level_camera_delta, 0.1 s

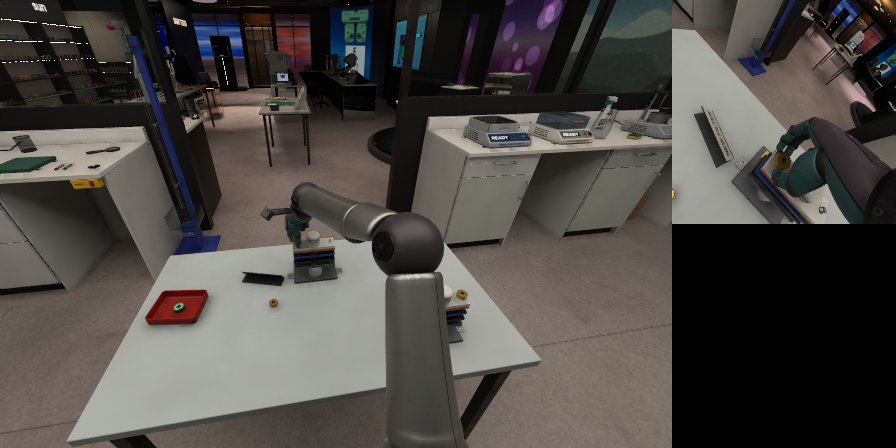R -129 519 698, 1 100 0, -40 1 92, 27, tips 14 27 124, 24 68 125, 6 69 126, -10 41 57, -21 41 52. Base. Camera 672, 0 54 84, 100 0 0

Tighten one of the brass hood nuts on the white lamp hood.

R503499501500451501492t501504500i500496500m501495500r500499509l500498508 B500500500
